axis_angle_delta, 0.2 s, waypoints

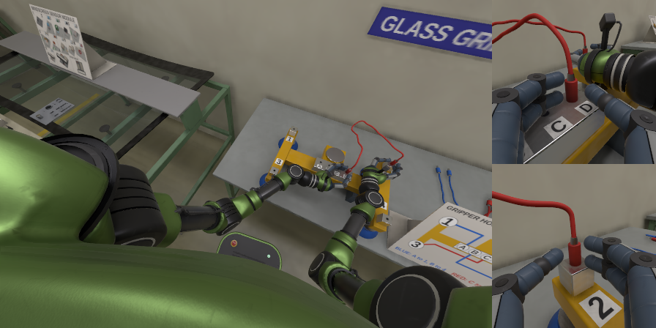R 655 -496 968, 73 -68 4, -68 -73 4, 22, tips 0 -20 145, 12 19 146, -12 18 146. L 543 -297 968, 62 -78 2, -77 -62 -13, 22, tips 0 20 145, 12 -19 147, -12 -19 146. Base. Camera 99 17 1619, 47 16 -87, 31 -95 0

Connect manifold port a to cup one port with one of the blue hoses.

right position: -3.6 2.5 3.7; rotation: 0.60 0.80 0.08 1.2; gripper: 2.8; thumb: 0.0 -0.2 0.0; index: 0.0 0.3 0.0; middle: 0.0 0.3 0.0
left position: -2.6 3.5 2.3; rotation: 0.45 0.83 -0.34 0.9; gripper: 2.8; thumb: 0.0 0.3 0.0; index: 0.0 -0.3 0.0; middle: 0.0 -0.2 0.0
base: 0.0 0.0 0.0
